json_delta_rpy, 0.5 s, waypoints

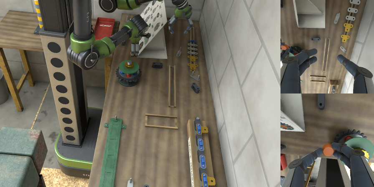R 232 105 945, 0 1 -100, 27 -96 -1, 22, tips 0 -19 144, 12 19 146, -12 21 146. L 463 160 1083, 0 0 -100, 100 6 0, 52, tips 0 35 145, 12 -34 146, -12 -34 146. Base. Camera 341 -1113 1894, -2 69 -72, 99 12 8

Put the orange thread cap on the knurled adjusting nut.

{"right": {"position": {"x": -8.4, "y": -90.6, "z": 47.3}, "rotation": {"roll": -0.9, "pitch": 0.0, "yaw": -2.4}, "grip": 0.06, "thumb": {"thumb_x": 0.0, "thumb_y": 23.8, "thumb_z": -10.0}, "index": {"index_x": 0.0, "index_y": -20.7, "index_z": -8.0}, "middle": {"middle_x": 0.0, "middle_y": -20.8, "middle_z": -7.8}}, "left": {"position": {"x": 0.4, "y": 0.0, "z": 0.0}, "rotation": {"roll": 0.1, "pitch": 0.0, "yaw": 0.0}, "thumb": {"thumb_x": 0.0, "thumb_y": -0.7, "thumb_z": -0.7}, "index": {"index_x": 0.0, "index_y": -0.4, "index_z": 0.0}, "middle": {"middle_x": 0.0, "middle_y": -0.4, "middle_z": 0.0}}, "base": {"forward": -0.1, "left": 0.1, "turn_left": 0.0}}
